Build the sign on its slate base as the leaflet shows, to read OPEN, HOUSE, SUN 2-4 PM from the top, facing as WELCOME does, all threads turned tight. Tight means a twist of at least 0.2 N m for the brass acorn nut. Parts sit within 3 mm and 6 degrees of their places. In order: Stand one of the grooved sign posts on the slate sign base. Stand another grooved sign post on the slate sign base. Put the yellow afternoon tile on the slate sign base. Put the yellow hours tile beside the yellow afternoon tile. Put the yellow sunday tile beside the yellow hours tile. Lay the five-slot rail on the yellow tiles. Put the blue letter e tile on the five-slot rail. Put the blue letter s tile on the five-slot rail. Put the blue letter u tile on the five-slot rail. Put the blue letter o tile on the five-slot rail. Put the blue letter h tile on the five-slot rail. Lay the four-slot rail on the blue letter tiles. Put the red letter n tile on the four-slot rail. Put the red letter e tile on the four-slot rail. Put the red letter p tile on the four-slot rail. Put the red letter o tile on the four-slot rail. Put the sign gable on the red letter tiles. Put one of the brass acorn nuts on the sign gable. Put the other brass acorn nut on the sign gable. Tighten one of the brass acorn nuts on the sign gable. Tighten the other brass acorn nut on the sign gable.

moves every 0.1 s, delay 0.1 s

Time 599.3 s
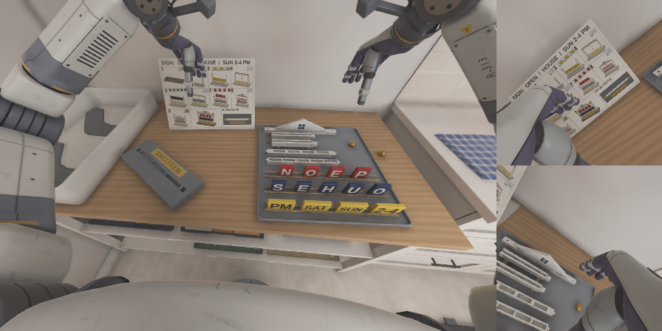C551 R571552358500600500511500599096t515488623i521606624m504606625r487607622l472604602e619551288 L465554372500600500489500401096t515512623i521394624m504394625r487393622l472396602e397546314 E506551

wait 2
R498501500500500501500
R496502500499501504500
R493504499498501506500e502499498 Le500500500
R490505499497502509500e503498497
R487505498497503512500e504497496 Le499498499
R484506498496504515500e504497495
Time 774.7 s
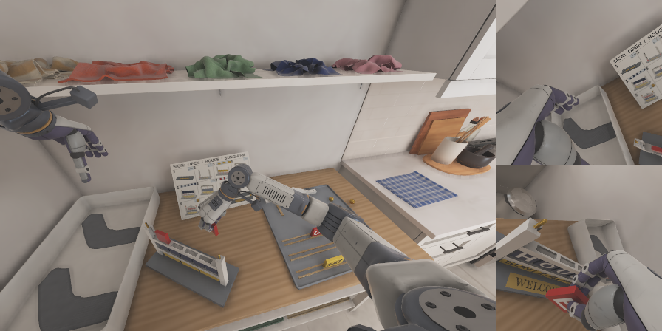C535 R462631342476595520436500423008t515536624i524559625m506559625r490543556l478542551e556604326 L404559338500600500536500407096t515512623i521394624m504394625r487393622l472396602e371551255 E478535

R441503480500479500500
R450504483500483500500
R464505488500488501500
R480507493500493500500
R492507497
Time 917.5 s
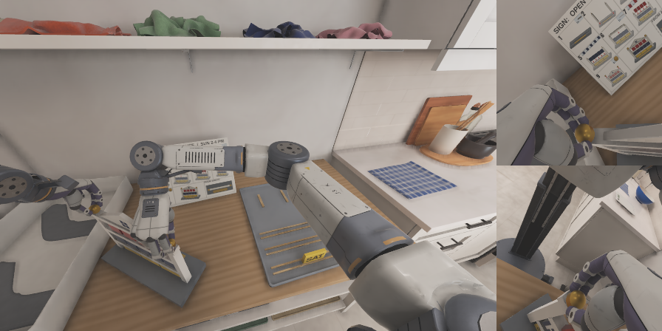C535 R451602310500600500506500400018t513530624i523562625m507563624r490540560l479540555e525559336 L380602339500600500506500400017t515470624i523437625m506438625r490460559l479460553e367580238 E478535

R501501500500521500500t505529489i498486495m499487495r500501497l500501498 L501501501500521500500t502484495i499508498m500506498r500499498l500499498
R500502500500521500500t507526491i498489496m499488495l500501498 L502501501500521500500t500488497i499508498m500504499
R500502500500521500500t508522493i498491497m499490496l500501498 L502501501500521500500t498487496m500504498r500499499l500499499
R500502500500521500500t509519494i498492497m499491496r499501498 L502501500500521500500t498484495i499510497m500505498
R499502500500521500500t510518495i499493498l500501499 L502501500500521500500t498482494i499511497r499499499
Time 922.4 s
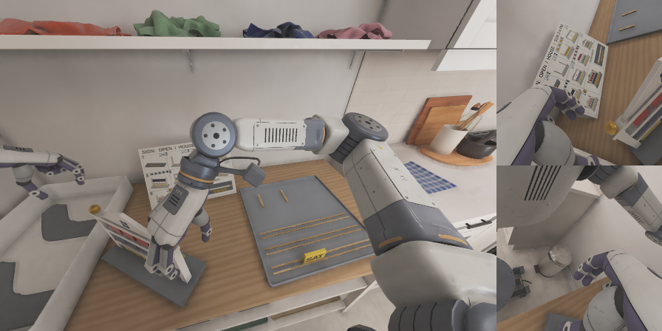C535 R473579292500600500440500420060t515510625i524585625m506584625r490540566l479539560e561543337 L373578337500600500440500420059t515490624i524416625m506416625r490460566l479461560e369567249 E478535

hold
hold
hold
hold
hold
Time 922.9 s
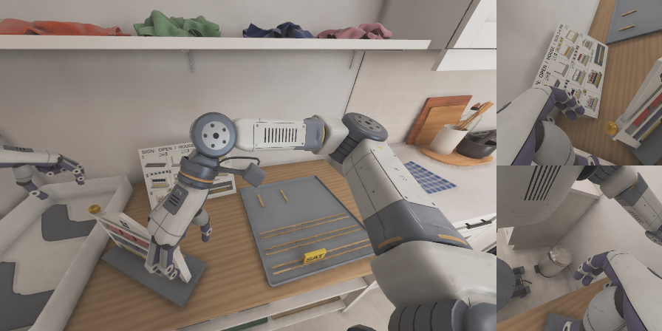C535 R473579292500600500440500420060t515510625i524585625m506584625r490540566l479539560e561544337 L373578337500600500440500420059t515490624i524416625m506416625r490460566l479461560e369567249 E478535

done
